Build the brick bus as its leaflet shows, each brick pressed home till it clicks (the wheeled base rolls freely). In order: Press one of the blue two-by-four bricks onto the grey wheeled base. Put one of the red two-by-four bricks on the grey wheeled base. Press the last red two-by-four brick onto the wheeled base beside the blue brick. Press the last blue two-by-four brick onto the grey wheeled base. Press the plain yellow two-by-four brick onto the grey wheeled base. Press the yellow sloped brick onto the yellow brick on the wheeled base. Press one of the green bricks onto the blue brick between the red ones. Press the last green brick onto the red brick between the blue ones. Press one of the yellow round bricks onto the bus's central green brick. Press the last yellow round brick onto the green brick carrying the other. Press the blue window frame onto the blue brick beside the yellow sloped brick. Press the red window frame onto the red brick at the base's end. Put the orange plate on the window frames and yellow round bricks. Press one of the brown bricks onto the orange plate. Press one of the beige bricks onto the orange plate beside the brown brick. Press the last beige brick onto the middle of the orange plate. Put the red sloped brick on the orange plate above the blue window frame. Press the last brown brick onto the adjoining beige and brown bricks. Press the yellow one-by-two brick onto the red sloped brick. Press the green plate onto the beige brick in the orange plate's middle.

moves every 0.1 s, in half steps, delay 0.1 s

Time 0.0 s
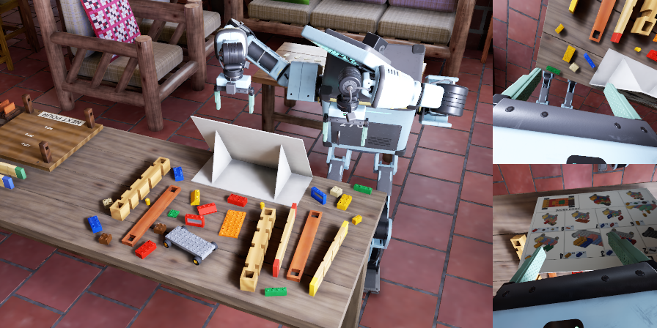C535 R484734669500600500596500473110e484695745 L573737614500600500403500526110e648696609

hold
R500496500 L500496500e499506496
R500484500e492496499 L500484500e493512491
R500470500e488488498 L500468500e490508488
R500458502e490476498 L500456502498500500500e489498492
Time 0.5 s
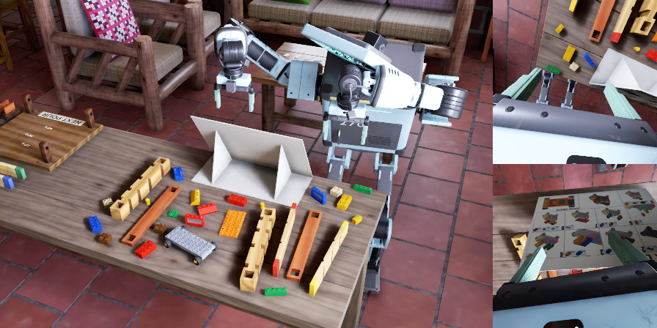C535 R484732669500600500596500473110e483695745 L573734614500600500403500526110e647697609

R500446502498500500500e494466499 L500446502e487490496
R502444500e496462499 L500444500e488482500
R500452500e496462497 L500450500e492476501
R500458500e496462499 L500458500e496476501
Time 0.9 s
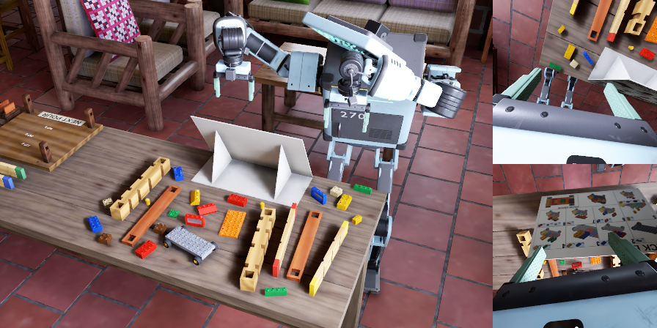C535 R484721669500600499596499473110e482688744 L573723615500600499403501526110e645695608

R500456500e496460499 L500458500500500500500e495474503
R500458500e496460499 L500458500e495472503
R500458500e496460501 L500456500e495474505
R500458500e496458501 L500458500e493474507
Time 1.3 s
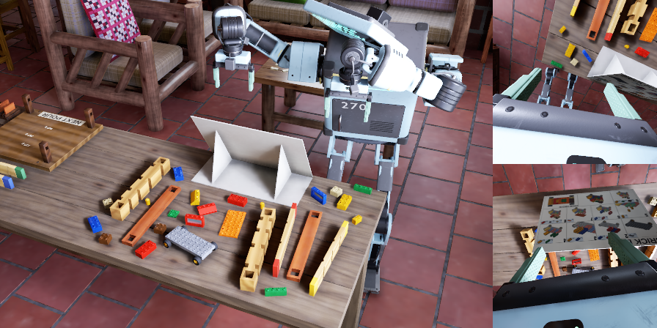C535 R484711669500600499596499473110e481680744 L573713615500600499403501526110e643689609

R500458500e496458501 L500460500e493476507
R500468500e494460499 L500470498e495482507
R498482498502500500500e492472497 L498484498502500500500e497490504
R499498496 L498500498
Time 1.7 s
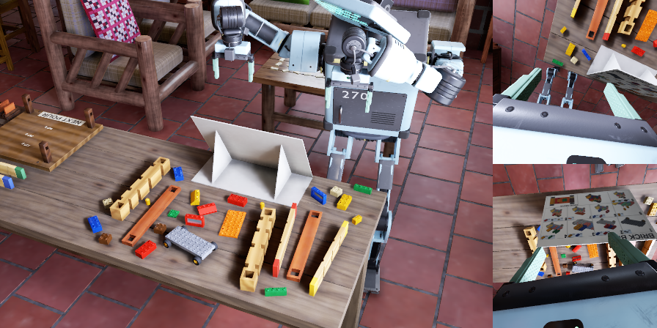C535 R484703669500600499596499473110e480671744 L573705615500600499403501526110e642684610

hold
hold
hold
hold
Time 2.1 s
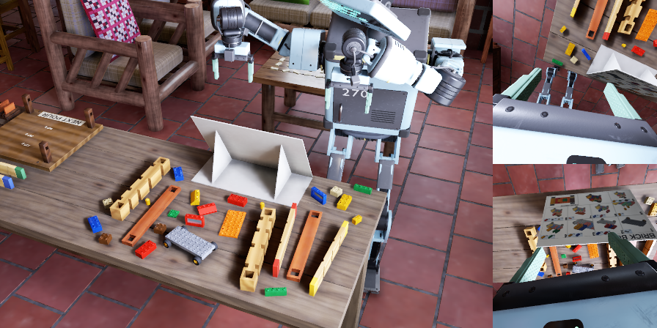C535 R484704669500600500596500473110e479669743 L573706614500600500403500526110e642684610

hold
hold
R498502502500502498500
R495504503498502498500
R493506505497502495500
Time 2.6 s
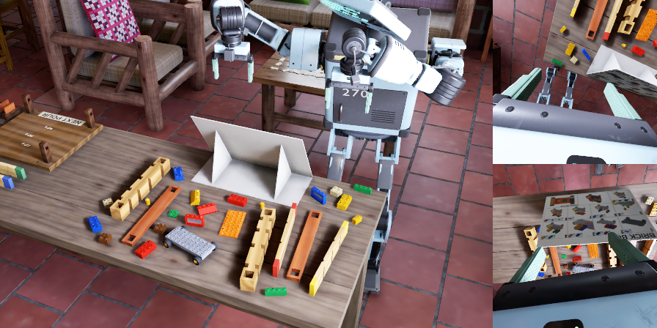C535 R484704669501600500596499473110e479670743 L573706614500600500403500526110e642684610

R493506505497502495500
R491510505497504495500
R491512505497504493500e496514510
R489514504497504491500
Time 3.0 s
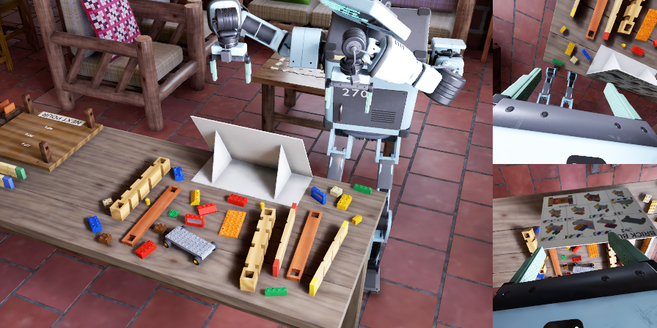C535 R482706670505600497595495470110e478674745 L573706614500600500403500526110e642684610

R489516502495504491500
R490522500495502491500
R490522500495502491500e491536507
R492524499496502489500e487544504
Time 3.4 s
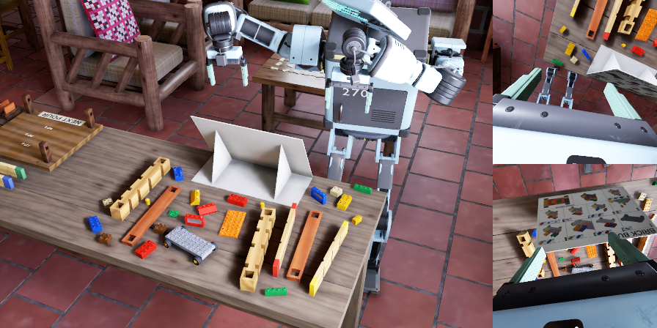C535 R480709671510599494594488469110e476678747 L573706614500600500403500526110e642684610

R495526495494502489500e487544502
R497528491494500489500e489538496
R500530488496498487500e487540492
R503530482496498487500e488540488
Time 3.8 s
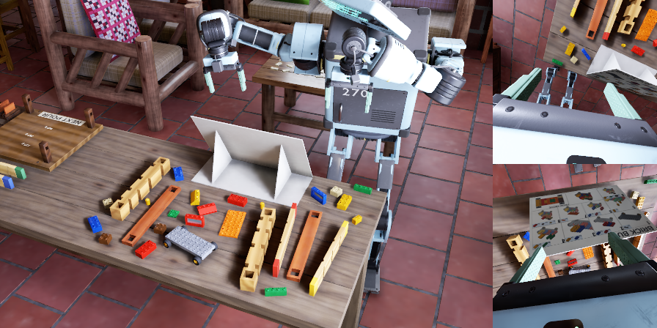C535 R479716670520597489592478469110e474687748 L573706614500600500403500526110e642684610

R506530479496496489500e487542482
R508530475495494491500e487540480
R513526472497492491500e486536473
R516526468497492491500e487530469
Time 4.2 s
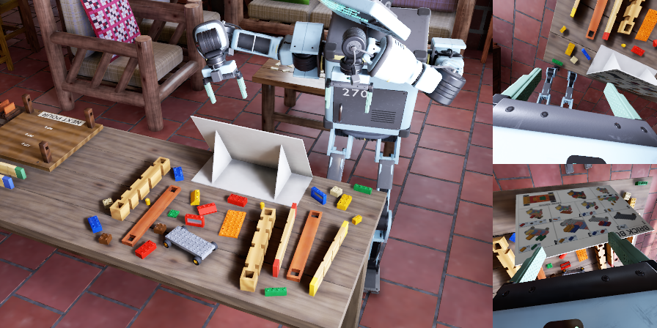C535 R480722665528595487591469472110e471696744 L573706614500600500403500526110e642684610

R518522465497490493500e488524465
R520520465499488494500e490520462
R523516463499488496500
R523514461498488500500
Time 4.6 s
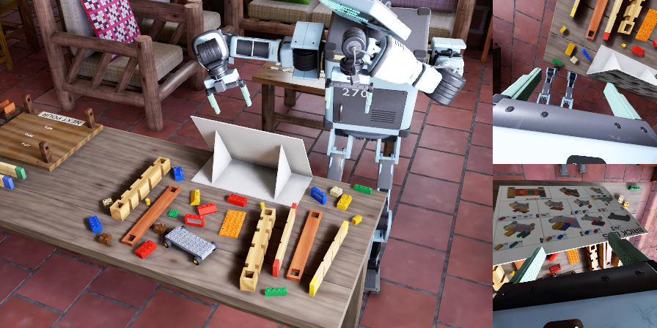C535 R484727658535593488591464480110e469702737 L573706614500600500403500526110e642684610

R523510461500488502500e494506454 Le500500498
R523506461502488502500e494496454 Le500500498
R521502463499488504500e495488457
R520502465501488508500e497486457 Le500502498
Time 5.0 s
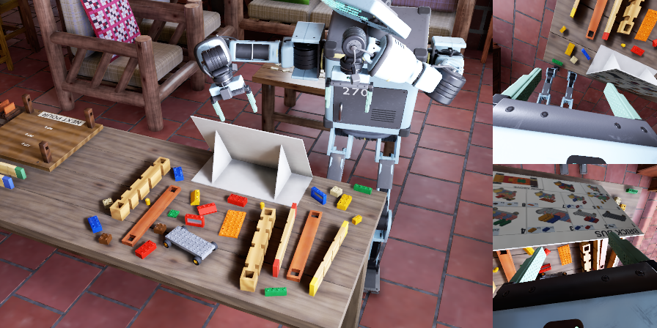C535 R488729649535593491593464488110e467703727 L573706614500600500403500526110e642684610

R518496467500488510500e499480457 Le500498498
R515494470502490511500e499478461
R513492474502490511500e502474466
R508490477502492513500e505468470 Le500500500
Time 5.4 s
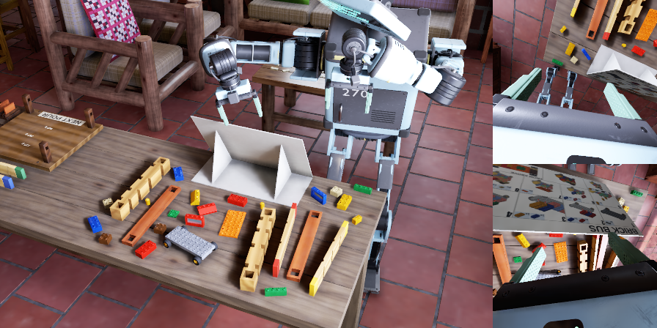C535 R492729642529596495596471496110e467699718 L573706614500600500403500526110e642684610

R504492478502492514500e506468475
R501488482502494514500e508466477
R499482484500496514500e507464481
R496486489502496514500e507470485
